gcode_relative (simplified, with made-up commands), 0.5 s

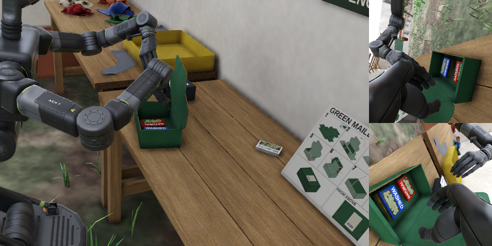R 557 -87 175, 45 15 -88, -25 97 3, 44, tips 15 16 125, 21 75 126, 4 75 125, -12 76 121, -27 78 109. L 555 162 198, 44 -32 -84, 52 85 -5, 30, tips 15 -25 124, 21 -69 125, 4 -70 125, -13 -72 122, -27 -74 109. Base. Camera 296 -1419 851, 22 85 -49, 98 -20 9

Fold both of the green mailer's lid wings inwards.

T1 G91 G1 X-19.2 Y-56.9 Z27.5 A1.1 B-19.5 C21.9 S32.5
T1 M100 (thumb) 0.1 2.4 0.0
T1 M100 (index) 0.0 0.1 0.0
T1 M100 (middle) 0.0 -0.9 0.0
T1 M100 (ring) 0.0 -3.9 0.0
T1 M100 (little) -0.1 -0.1 0.2
T2 G91 G1 X31.9 Y17.6 Z8.3 A-3.7 B-17.2 C-15.3 S34.1
T2 M100 (middle) 0.0 -0.6 -0.5
